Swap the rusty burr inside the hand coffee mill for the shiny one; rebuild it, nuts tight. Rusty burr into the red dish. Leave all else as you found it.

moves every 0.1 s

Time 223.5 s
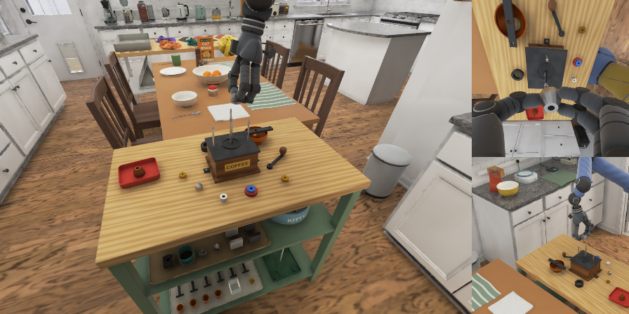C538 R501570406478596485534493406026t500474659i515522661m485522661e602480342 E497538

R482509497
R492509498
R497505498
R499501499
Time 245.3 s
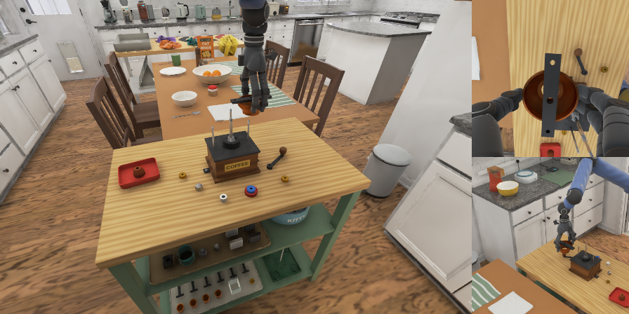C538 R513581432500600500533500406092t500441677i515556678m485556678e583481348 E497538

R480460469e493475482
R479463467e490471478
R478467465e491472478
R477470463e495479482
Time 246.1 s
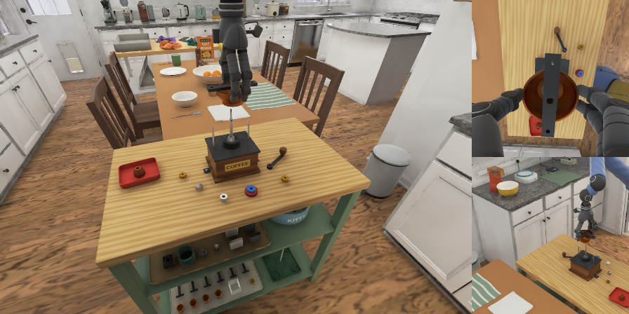C538 R497562407500600501533500406092t500441677i515556678m485556678e581463334 E497538

R494506491
R498505496
R499502498
hold
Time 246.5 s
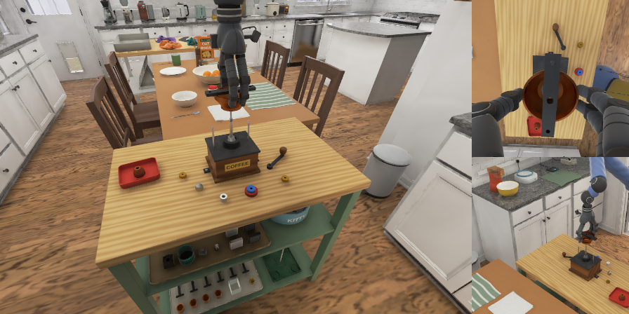C538 R496565405500600500533500406092t500441677i515556678m485556678e581464334 E497538

hold
hold
R498500500
R498502501
R499504500
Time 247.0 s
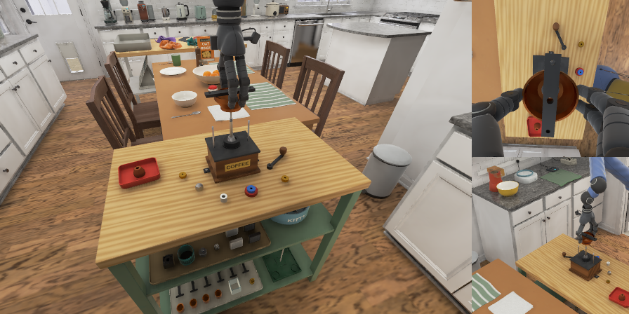C538 R496566405500600500533500406092t500441677i515556678m485556678e581464335 E497538

R499505499
R499506498
R499506498
R499507499
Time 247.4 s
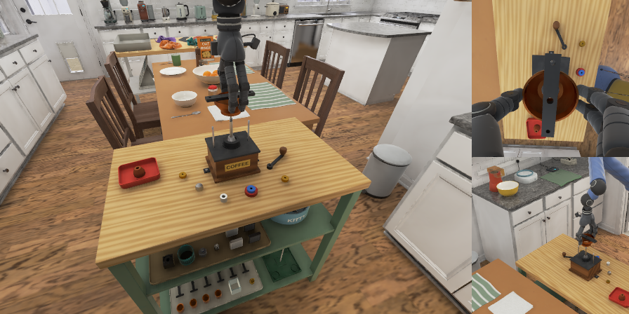C538 R496569405500600500533500406092t500441677i515556678m485556678e582466336 E497538

R499509499
R499513499
R499517499
R499519499
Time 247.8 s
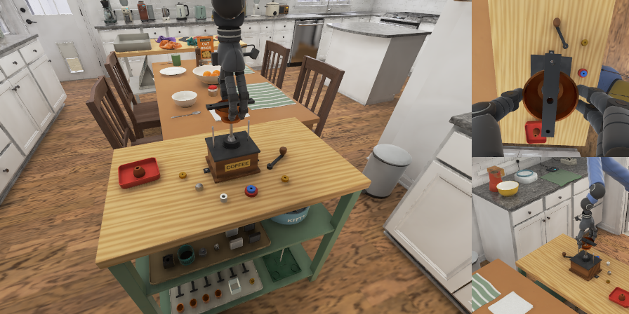C538 R496576406500600500533500406092t500441677i515556678m485556678e583469339 E497538

R499520499e502511509
R499521498e502511508
R499520498e502512509
R499520499e502513510
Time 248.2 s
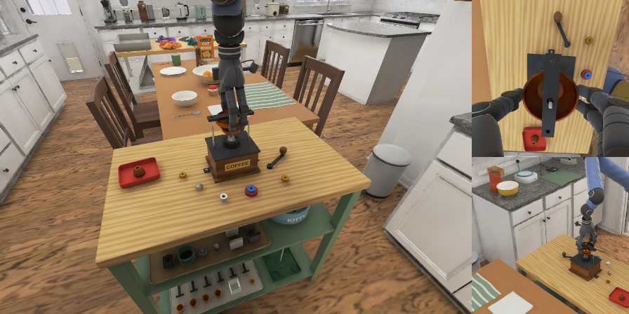C538 R496586405500600500533500406092t500441677i515556678m485556678e584473342 E497538

R499519499e502512510
R499519499e501512509
R499517498
R499511499
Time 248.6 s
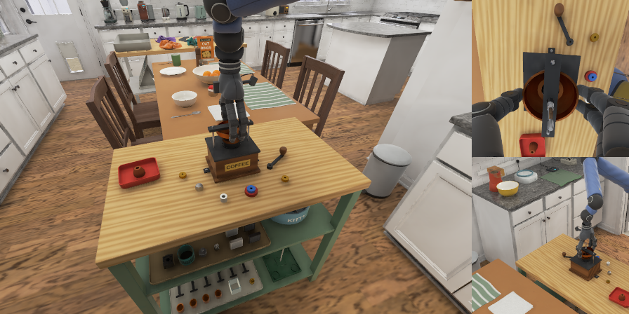C538 R496595405500600500533500406092t500441677i515556678m485556678e584478346 E497538

R499504499
hold
R499499498
hold
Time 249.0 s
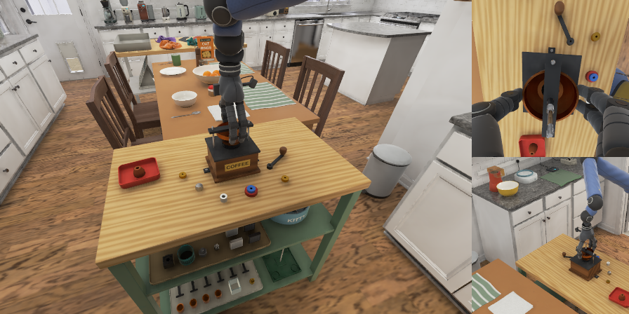C538 R496596405500600500533500406092t500441677i515556678m485556678e585479346 E497538

hold
R499499499
Rt500507502i500494501m500494501
Rt500493504i500509503m500509503
Rt500477502i500525502m500525502
Rt500470499i500530500m500530500
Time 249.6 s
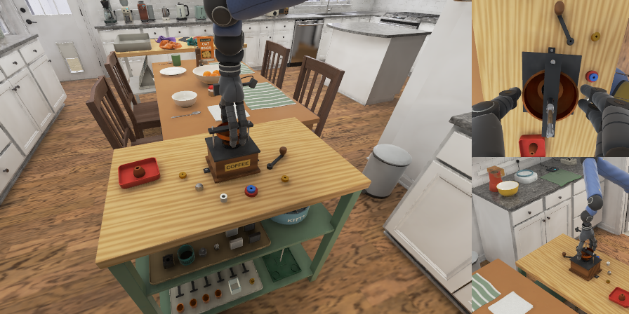C538 R496596405500600500533500406124t500426680i515573681m485573681e585479346 E497538

Rt500477497i500520498m500520498
Rt500489497i500512497m500512497
Rt500496498
Rt500497499i500504499
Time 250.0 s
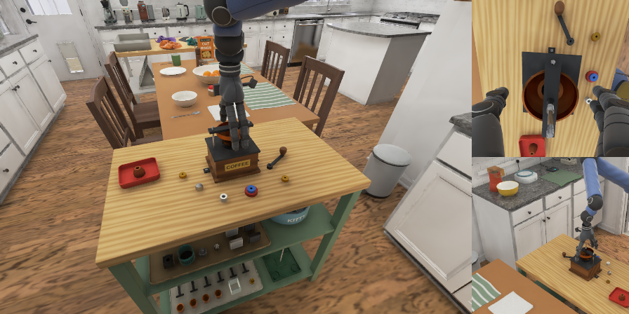C538 R496596405500600500533500406152t500409677i515589678m485589678e585479346 E497538

R499498499t500504500i500496500m500496500
R499493499t500513500i500488500m500488500
R499487499i500488500m500488500
R499481499t500510499i500490499m500489499
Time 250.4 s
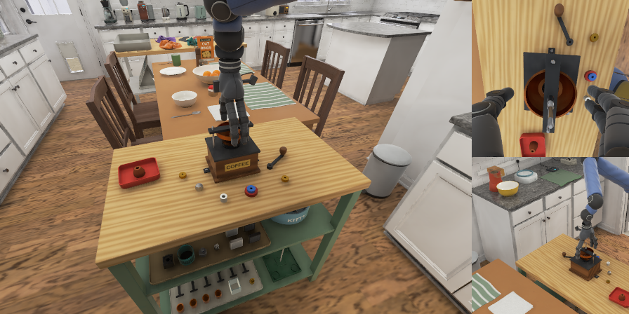C538 R496592405500600500533500406134t500421677i515578678m485577678e585478345 E497538

R497479498t500506500i500489500m500489500
R492482497500502500500t500506500i500489500m500489500
R485489494500505500500t500506500i500488500m500488500
R474497490500510500500t500507500i500489500m500488500
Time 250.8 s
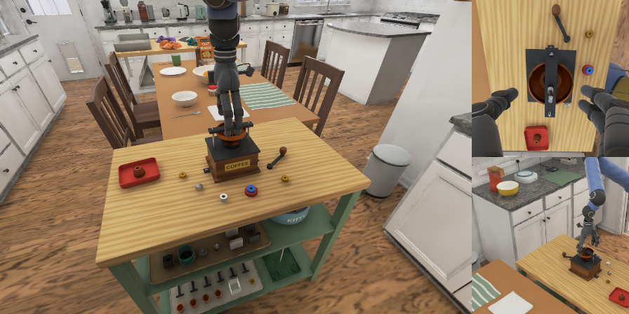C538 R493587404499600500530500404115t500428677i515566678m485565678e583475344 E497538

R465504487500513499500t500507500i500488500m500488500e476505509
R460511485500515499500t500508500i500488500m500488500e472509512
R458515484500515500500t500509500i500488500m500488499e473514514
R460520484500514500500t500509500i500488495m500488494e475518516
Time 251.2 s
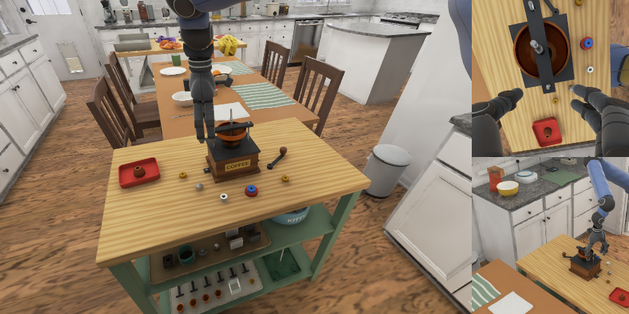C538 R475592398500600500506500400088t500439677i515550678m485548677e572478348 E497538

R463524485500514500500t500509500i500488489m500488488e474521517
R464528486501513500500t500509500i500487483m500487484e475523517
R467532488501512501500t500510499i500489487m500489488e476525517
R471535489500510501500t500511493i500490493m500490494
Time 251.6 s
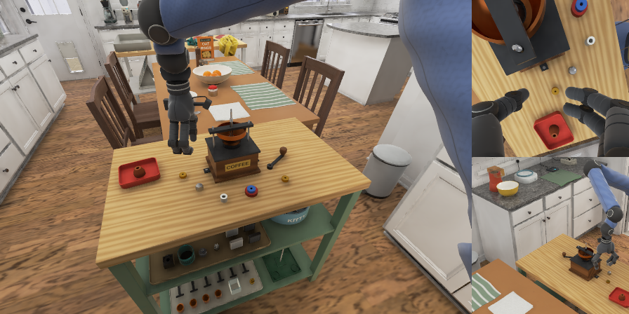C538 R460605393500600500487500401059t500451676i515533661m485532661e561487355 E497538

R476538490500509501500t500512487i500497498m500498498
R482540493500507500500t500512483i500496499m500497499
R488538495500504500500t500512489
R493530496t500509494m500498500e493520509
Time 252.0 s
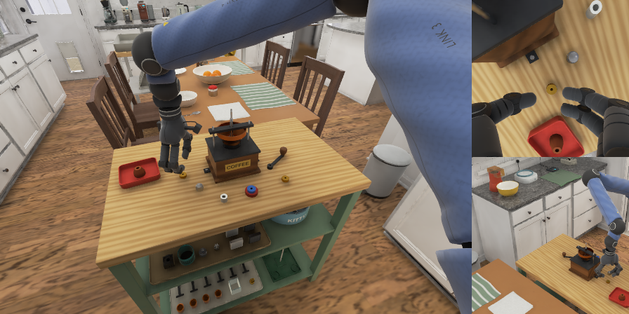C538 R454622390501600499478500402039t500467659i515528660m485529660e553499361 E497538

R497520497501501501500t500501503m500499500
R498510498t500497504i500496499m500496499
R499504499t500499499i500499500m500499500
R499501499t500505496
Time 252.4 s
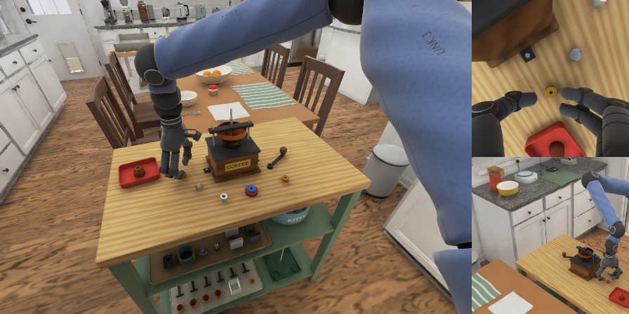C538 R453627390500600500478500403037t500467660i515526659m485526660e553502363 E497538

Rt500509495i500498499m500498499
Rt500503499i500501500m500501500
hold
R500500499i500502501m500502501
R500505499
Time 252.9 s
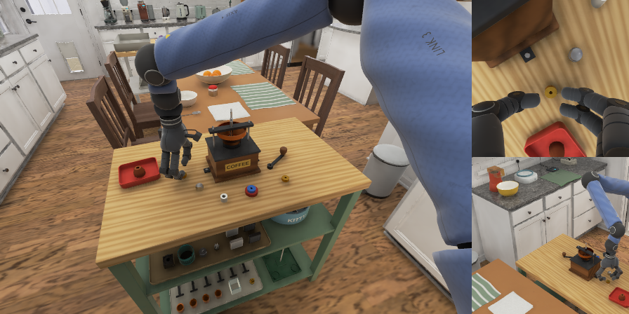C538 R453627390500600500478500402033t500472658i515527660m485527660e553502363 E497538

R501510500
R501514500
R500515499
R499511499
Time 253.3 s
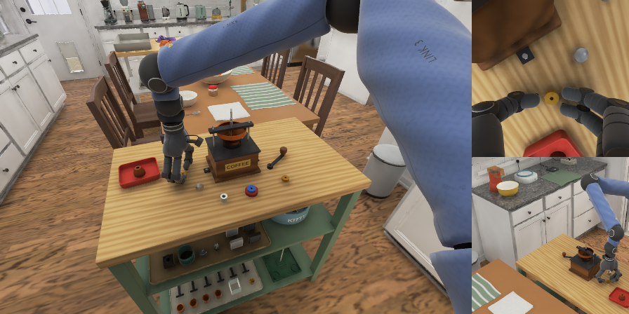C538 R454633390500600500478500402034t500471658i515527660m485527660e553506364 E497538

R499505499
hold
hold
R499499499
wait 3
Rt500509500i500492500m500492500
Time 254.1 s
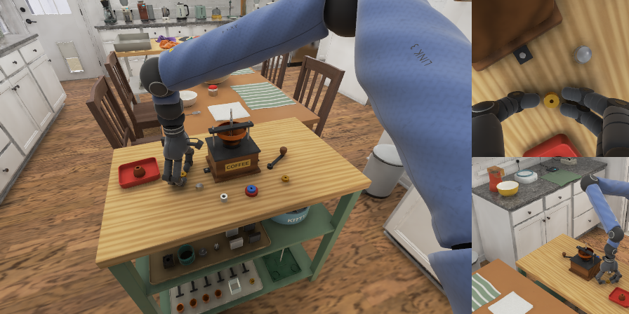C538 R454634390500600500478500402034t500471658i515527660m485527660e552507365 E497538

Rt500513500i500488500m500488500
Ri500488500m500488500
Rt500497500i500500499m500500499
Rt500498498i500500498m500500498
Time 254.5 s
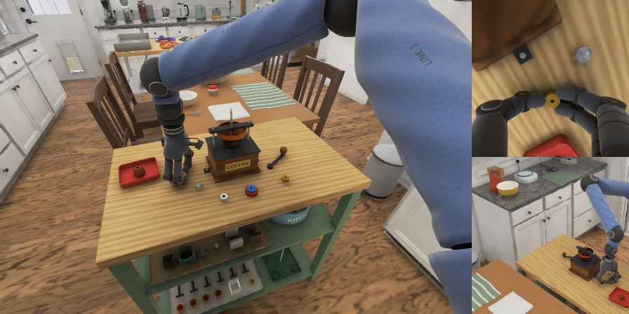C538 R454634390500600500478500402016t500480659i515518661m485518661e552507365 E497538

Rt500502496i500498497m500498497
Rt500507496i500494497m500494497
Ri500494498m500494498
R499495499t500505499
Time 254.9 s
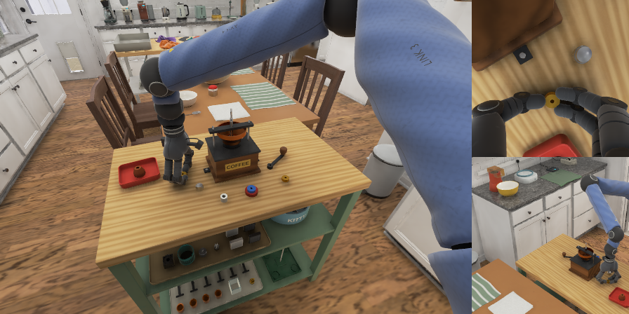C538 R454634390500600500478500402014t500481656i515517658m485517658e552507365 E497538

R500488499t500505499i500495499m500495499
R502478500500496500500t500506498i500494498e501486494
R505468501500491499500t500507497m500494498e503477490
R509459503500484499500i500493498e507471487
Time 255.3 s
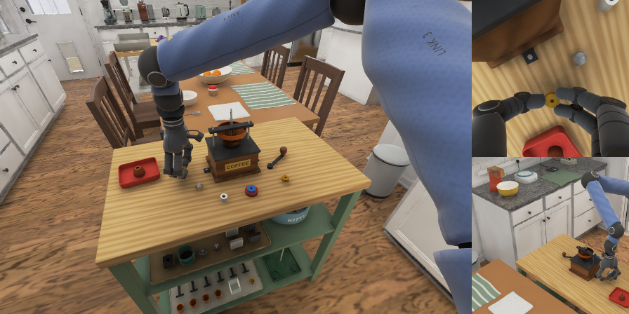C538 R455626390500600500484500401013t500481657i515517659m485516659e554501362 E497538

R514454505500475500500t500507497m500493498e512467484
R519452507499469500500i500493497e515464480
R521451508499465500500t500508497e514462477
R522451509500461500500
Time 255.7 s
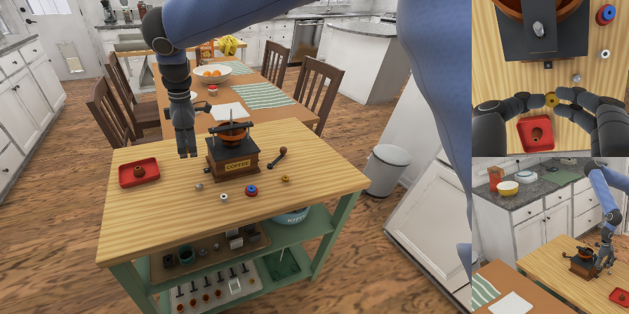C538 R462606393500600500527500404013t500481657i515517660m485516660e560485353 E497538

R524451509500459500500
R525453509500457499500
R526455509500456499500
R524460509500458500500e506469473
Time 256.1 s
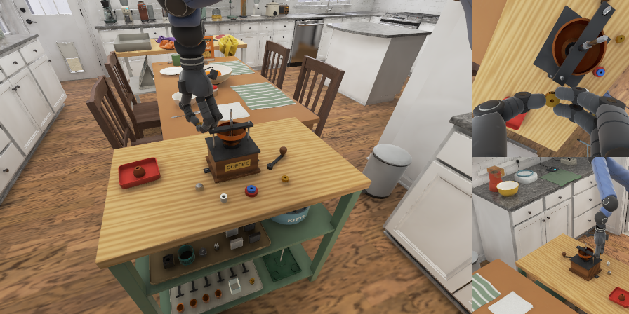C538 R473587398500600500579500438012t500481658i515517660m485516660e566469342 E497538

R521468508500463500500e504474476
R516481506500472500500
R508495503500484499500
R503507501500493499500
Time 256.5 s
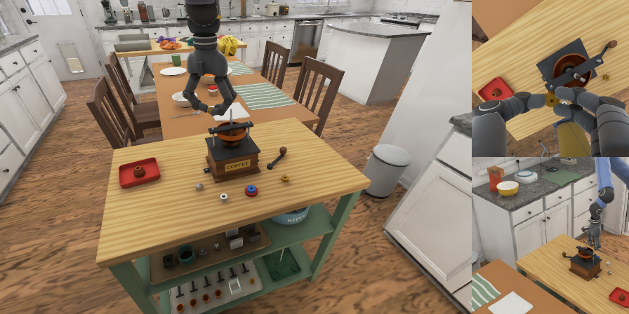C538 R481578401500600500597500476012t500481658i515517660m485516660e568461334 E497538

R500514500
R500517499
R499517498
R499514498
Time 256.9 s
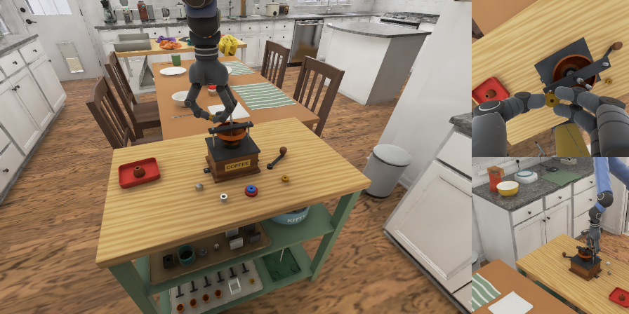C538 R481585401500600500598500478012t500481658i515517660m485516660e568464337 E497538

R499509498
R499504499
hold
hold
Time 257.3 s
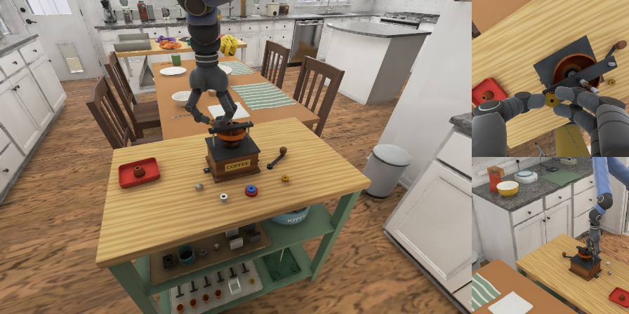C538 R481588401500600500597500478012t500481658i515517660m485516660e568465338 E497538

hold
R498500499
R497503498
R497505498
R498506499
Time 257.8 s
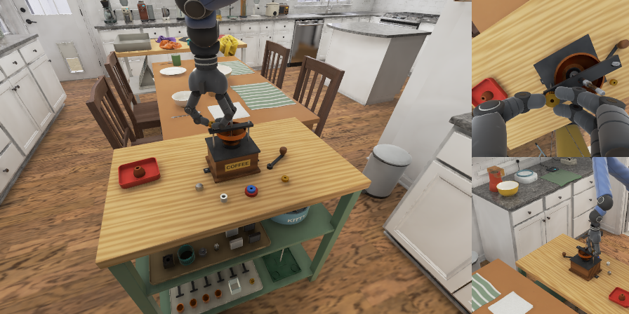C538 R480590401500600500597500478012t500481658i515517660m485516660e568466339 E497538

R499505499
R499504499
R499501499
hold
hold
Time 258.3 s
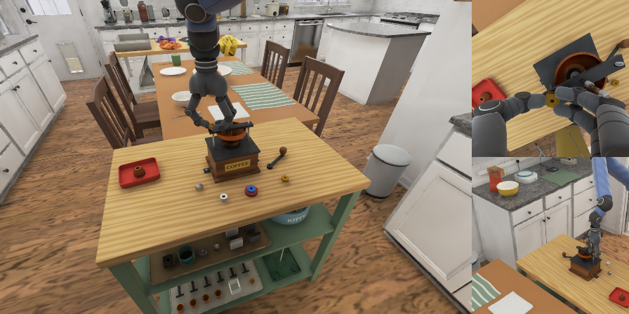C538 R480592401500600500597500478012t500481658i515517659m485516660e568467340 E497538

R499500499500510500500t500509496i500491496m500491495
R499500500500522500500t500514492i500487493m500487492
R499500500500535500500t500515491i500486492e506512510
R499500500500545500500t500516491i500485493m500486493
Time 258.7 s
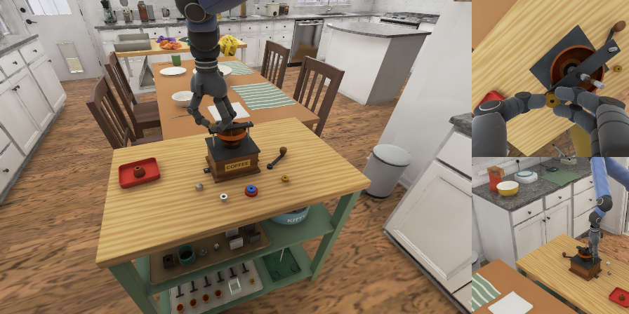C538 R481592401500600500587500450011t500482657i515516659m485515659e570470342 E497538

R499499500500550500500
R500499500500552500500e508518513
R500499500500552499500
R500499499500551499500
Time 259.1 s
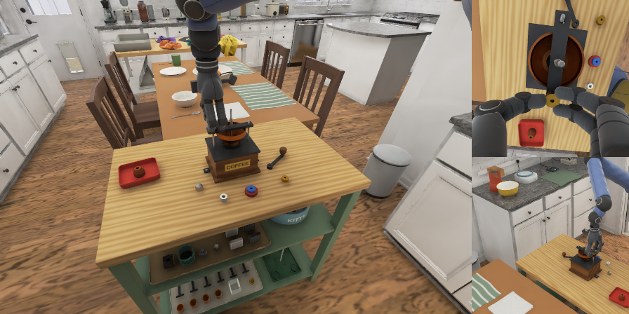C538 R481592401500600500529500404011t500482657i515516659m485515659e574477347 E497538

R500500499500551500500e507517511
R500500499500551500500
R500499499500551499500
R499500499500550499500
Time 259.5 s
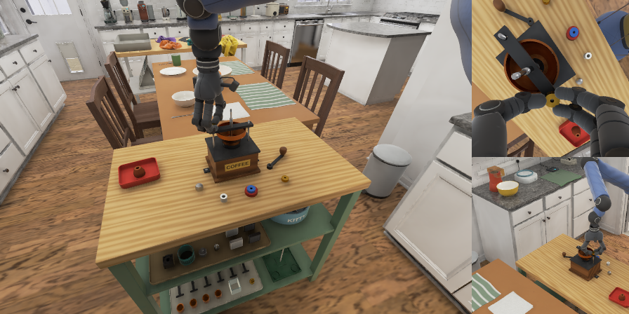C538 R481592401500600500455500411011t500482658i515516659m485515659e577483351 E497538

R499500498501547500500e504514508
R499500498500530500500
R499499499500512500500
hold
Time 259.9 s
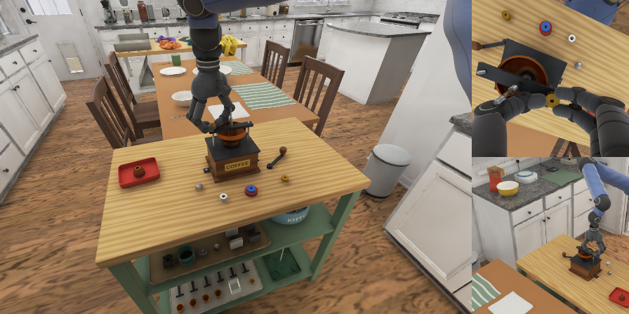C538 R482592401499600500420499440011t500482658i515516659m485514659e579487353 E497538

hold
R498500499500497499500t500513493i500488494m500490495e496497499
R498500499500496499500t500505498i500495498m500496498e494492497
R498499499500495500500t500499500i500500501m500501500e495490495
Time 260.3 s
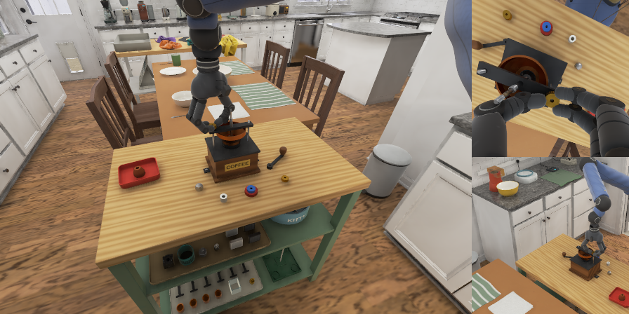C538 R482592401500600500421500439011t500482658i515516659m485514659e577485352 E497538

R499500499500494500500t500498500i500502500m500502500e496491495
R499500499500490500500t500498500i500503500m500503500
R499500499500484500500
R499499499500470500500t500499499
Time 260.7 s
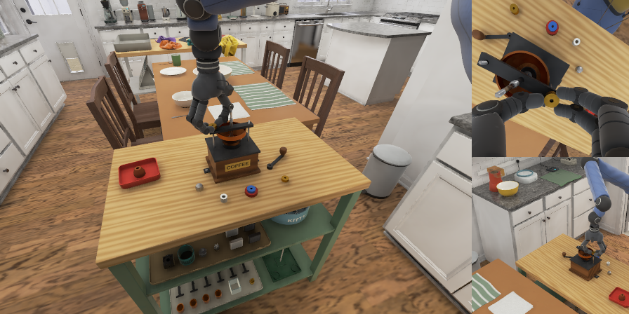C538 R482592401500600500432500427017t500479658i515519660m485517659e576482350 E497538

R499498499500457500500m500501500e493488492
R499498499500453500500
R498498499501455500500t500501500e496494496
R498499499500456500500
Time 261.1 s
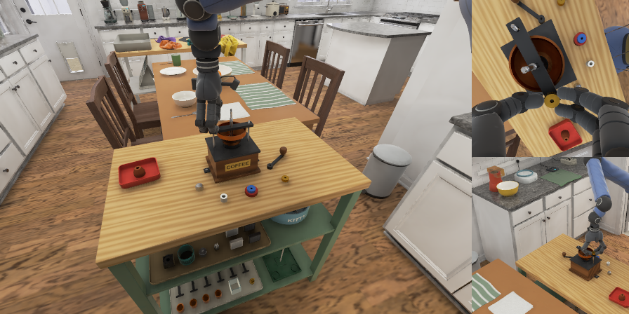C538 R481592401500600500490500401018t500478657i515520660m485518659e574477347 E497538

R499499499500453500500
R499498499500450501500e492486490
R499498498500449501500
R499498498500450500500
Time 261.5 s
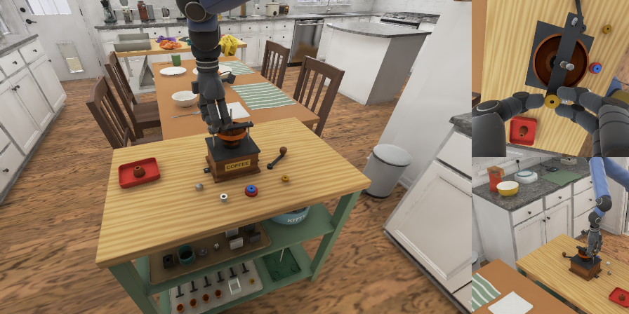C538 R481592401500600500559500419018t500479658i515520660m485519659e571471343 E497538

R498499498500450500500
R498498499500449500500m500499500e488485489
R499498499500462500500
R499498498500483500500
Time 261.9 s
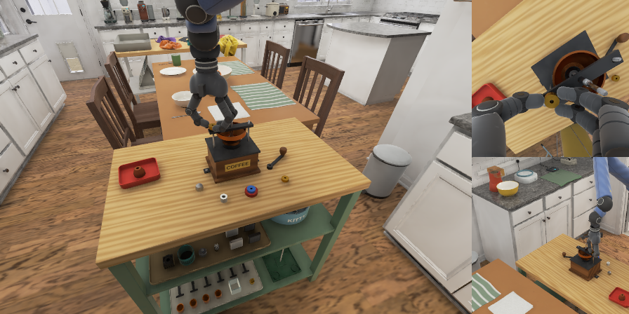C538 R481592401501600500597499474018t500479658i515520660m485519659e566465338 E497538

R500499499500496501500m500499499
R500499500m500499499
Rt500499501m500500501
R499499499500501500500t500500501
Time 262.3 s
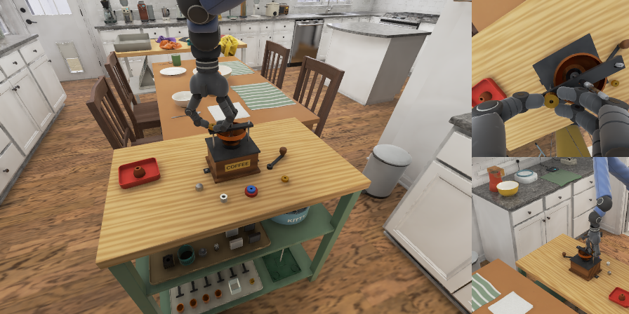C538 R481592401500600500598500478018t500479658i515520660m485518659e566465338 E497538

R499499499500503500500t500507497i500494497m500495498
R499499499500504499500t500514493i500489495m500490495
R499499499500505499500t500514492i500489495m500489494
R499499499500508500500t500514493m500489495
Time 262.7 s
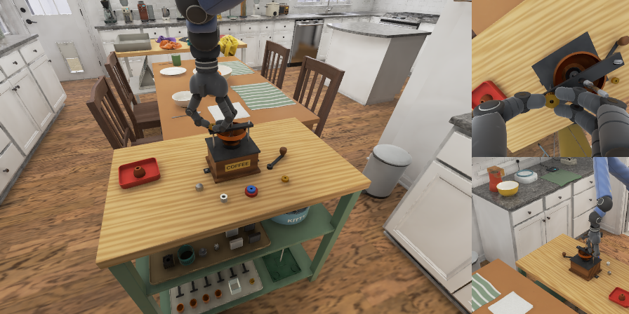C538 R481592401501600500596499473013t500481657i515517658m485517659e566465338 E497538

R499499499500512500500t500509495i500493497m500492496
R499499499500524500500
R499499499500539500500e509514510
R500499499501548500500
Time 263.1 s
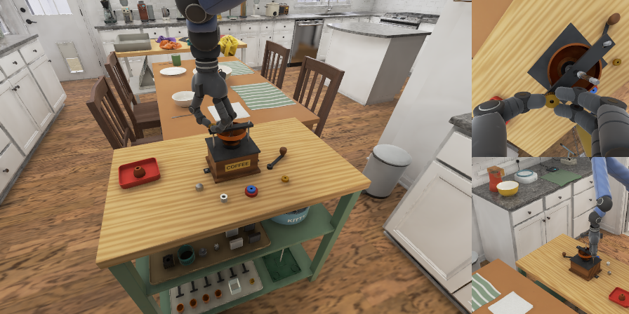C538 R481592401500600500580500440013t500481657i515517658m485517659e569468341 E497538

R499499499501551500500t500510494
R499499499500551500500t500512493i500491495m500490495e510518514
R499499499500550500500
R499499498500551500500t500513493i500489495m500489495
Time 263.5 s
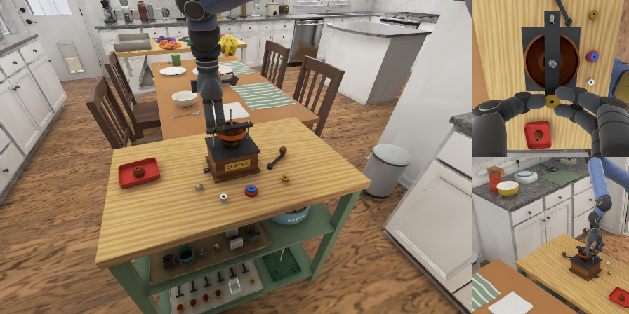C538 R481592401500600500518500402013t500482657i515517658m485517659e573475346 E497538

R499499498500551500500t500513494e509518512
R499499498500551500500
R498499498501551500500e506516510
R498499498501551500500t500512494i500490496m500490496
